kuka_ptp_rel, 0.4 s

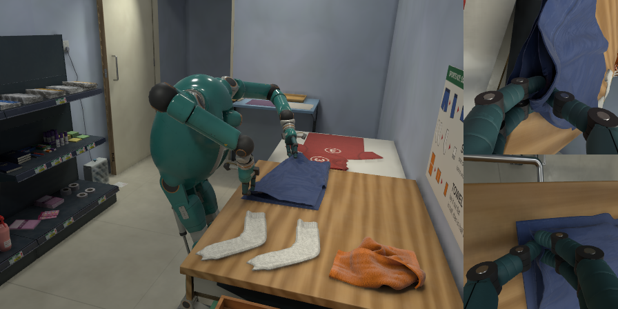R joints 48 111 -60 115 133 -54 -89, 333 -378 894, 0 47 -88, 0 88 47, 0, tips 0 -8 145, 12 2 147, -12 5 147. L joints 69 71 -70 124 -113 28 9, 446 67 892, 31 -70 -65, 26 -59 76, 0, tips 0 10 145, 12 -3 147, -12 -2 146. Torso joints 456. Base. Camera 616 -1621 1476, -26 91 -33, 96 28 3

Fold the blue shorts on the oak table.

R: PTP_REL {A1 -0.36, A2 1.09, A3 -0.40, A4 0.69, A5 0.81, A6 0.52, A7 -1.03}
L: PTP_REL {A1 0.25, A2 -0.59, A3 0.12, A4 -0.38, A5 -0.04, A6 0.37, A7 0.19}
